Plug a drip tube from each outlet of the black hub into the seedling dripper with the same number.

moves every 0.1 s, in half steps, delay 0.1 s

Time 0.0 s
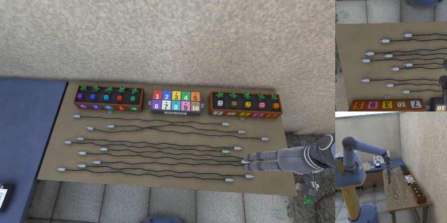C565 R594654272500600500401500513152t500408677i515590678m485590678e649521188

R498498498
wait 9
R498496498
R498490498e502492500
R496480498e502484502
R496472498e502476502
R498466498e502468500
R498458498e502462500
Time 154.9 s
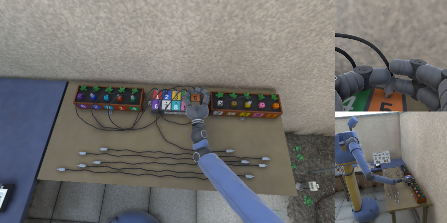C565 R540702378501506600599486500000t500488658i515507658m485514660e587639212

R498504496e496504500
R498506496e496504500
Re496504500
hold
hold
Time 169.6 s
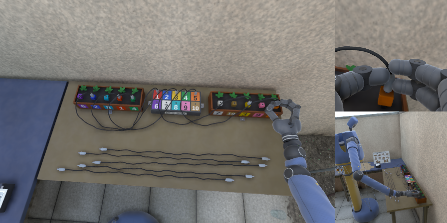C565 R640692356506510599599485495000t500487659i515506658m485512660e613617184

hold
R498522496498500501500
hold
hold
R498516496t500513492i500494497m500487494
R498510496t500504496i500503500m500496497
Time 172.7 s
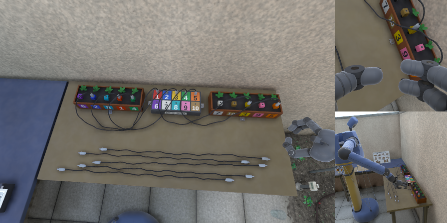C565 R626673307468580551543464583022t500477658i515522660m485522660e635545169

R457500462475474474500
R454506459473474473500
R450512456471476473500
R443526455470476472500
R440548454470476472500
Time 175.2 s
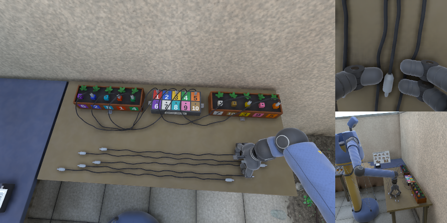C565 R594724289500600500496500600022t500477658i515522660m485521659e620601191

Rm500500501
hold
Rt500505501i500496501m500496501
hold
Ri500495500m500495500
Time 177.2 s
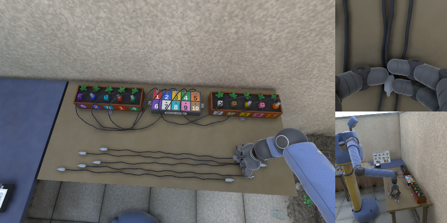C565 R594724289501600500496500600001t500485659i515504659m485512659e620601191

hold
hold
R499490498
R497478499
R497460499
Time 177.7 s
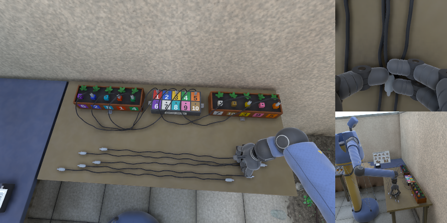C565 R594723289501600500496500600000t500486659i515504659m485513660e620601191

R492446497
R477428497502500499500
R459414496504502500500e521442504
R438402492506504499500e521438504
R418402492508508499500
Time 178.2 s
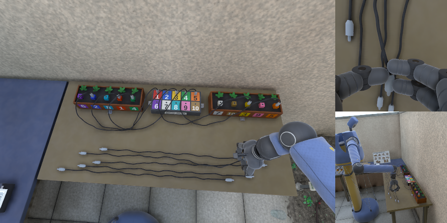C565 R588705288501600502497498600000t500486659i515504659m485513660e624591190

R397416499513512499500
R385434511517516499500
R374454522522520501500
R371468529527524501500e478542534
R370478533531528502500e479534542
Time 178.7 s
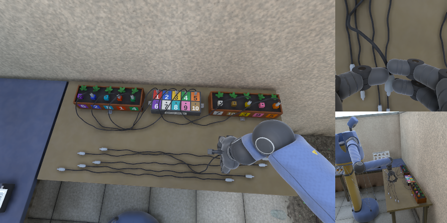C565 R558686291504598519511481598000t500486659i515504658m485513660e624590193

R373484534535532504500e472544541
R381490533539536509500e467560525
R387498532539536514500
R403498532538532516500
R423500528534528518500
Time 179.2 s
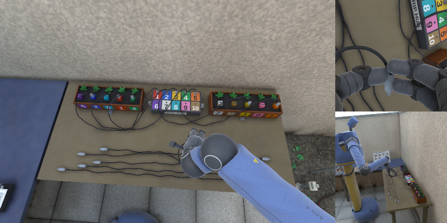C565 R526683302508587548543454578000t500486659i515504658m485513660e615605203

R442500521527522517500e486548458
R457498517519514513500e494534457
R469498514516510512500
R473498514516510511500
R477500512513508510500
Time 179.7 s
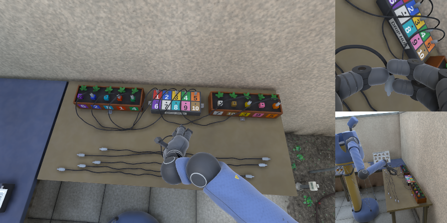C565 R513683308506577563561447559000t500486659i515504658m485513660e610618197

R479500511513506510500t500514491i500492495m500488494
R481498511513506510500
R483498512511506510500
R484500514511504510500
R484500514513504510500
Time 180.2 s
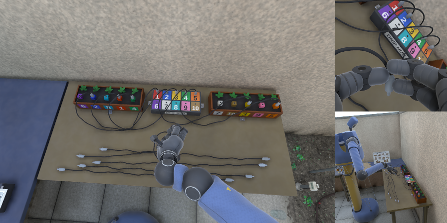C565 R507683312504571570570448549000t500486659i515503658m485513660e609620193

R482500514513506510500
R481500517514506511500
R477500521515506515500
R476500524517506519500
R470502535521508523500
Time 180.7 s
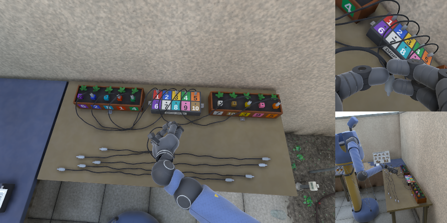C565 R502684318500563578579453538000t500486659i515503658m485513660e607624192

R466504548528508529500
R468504558533508536500
R470504566535506539500
R477506571533504540500e461542502
R482508573532500538500e463538510
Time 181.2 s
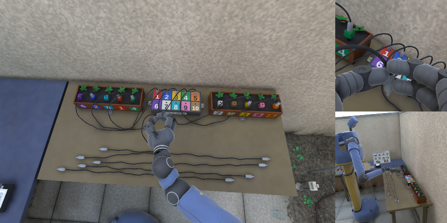C565 R494684334489539591593473523000t500486659i515503658m485512659e597637191

R485510576531498536500e458538514
R486514578529498535500e450542520
R485522585523496527500e443542534
R482532584514496518500e442538541
R487542565507498510500e450530535
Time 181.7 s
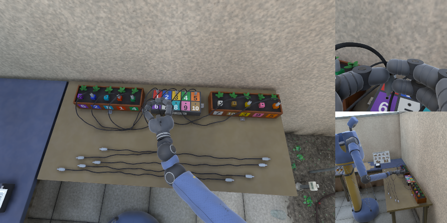C565 R490688356480511597598496521000t500486659i515503658m485512659e584647197

R492550536e462522523
R498548514e474516511
R500536504
R498520501
hold
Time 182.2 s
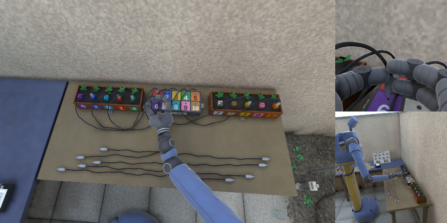C565 R489699364479508597598499521000t500486659i515503658m485512659e574653202

hold
hold
hold
hold
hold
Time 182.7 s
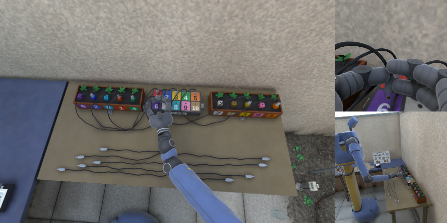C565 R489700364479509597598499521000t500486659i515503658m485512659e574654202

hold
hold
hold
hold
hold
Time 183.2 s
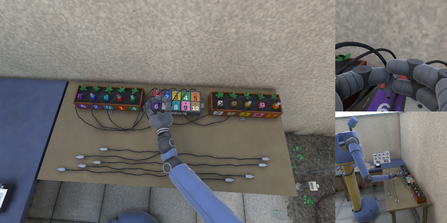C565 R489700364479509597598499521000t500486659i515503658m485512659e574654202

R499502498504500498500
R499508498507500497500
R496510500
R497508503
R498504505
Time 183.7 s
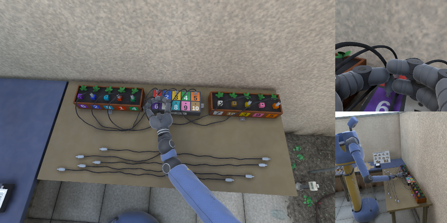C565 R489702364479506598598497521000t500486659i515503658m485512659e572655202

R497504503
R498504501
R497504499
R499506498
R498508496
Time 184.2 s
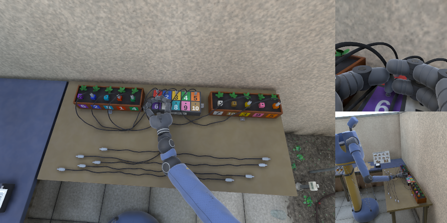C565 R489703365479506598598497521000t500486659i515503658m485512659e571656203

hold
hold
hold
hold
hold
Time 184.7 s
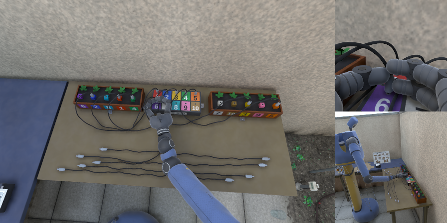C565 R489704365479506598598497521000t500486659i515503658m485512659e570656203

hold
hold
R498510496
R498518496
R498524496
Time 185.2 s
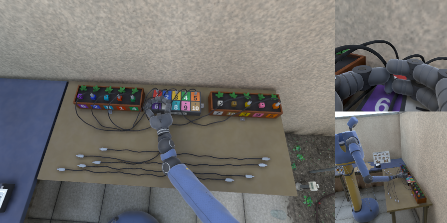C565 R489704365479506598598497521000t500486659i515503658m485512659e570656203

R498530496
R498524496
hold
hold
hold
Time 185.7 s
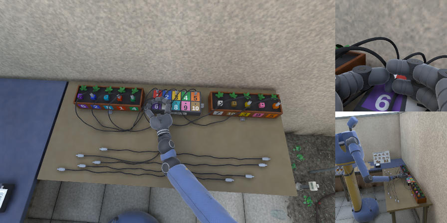C565 R489705365479505598598497521000t500486659i515503658m485512659e569657203

hold
hold
hold
R498516496i500493496m500488495e499500503
R498510496t500508494i500500499m500494497e502498504
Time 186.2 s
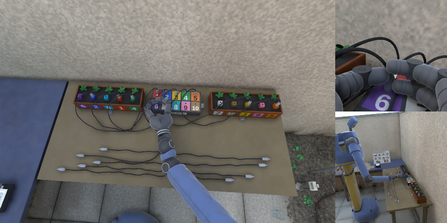C565 R489705365479506598598497521000t500486659i515503658m485512659e569657203

R498506496t500498497i500511501m500503499
R498502496t500492500i500518502m500509501
R498500496t500491500i500518502m500510501
R501496497t500491501i500511501m500510501
R501494497502500499500t500497500i500504500m500508501
